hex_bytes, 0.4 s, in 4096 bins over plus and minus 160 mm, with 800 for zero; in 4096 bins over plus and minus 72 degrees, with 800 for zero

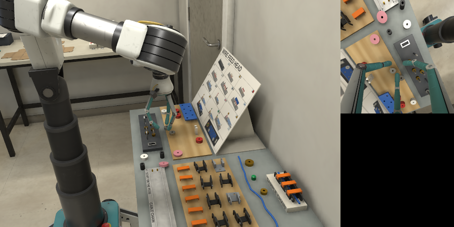R -58 647 1071, 0 100 0, -66 0 76, 38, tips 0 -25 199, 22 12 199, -22 13 199. Camera 715, -3 49 87, 100 5 0

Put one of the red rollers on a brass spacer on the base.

55E46C84D800800800C8A800800800800800800800800800
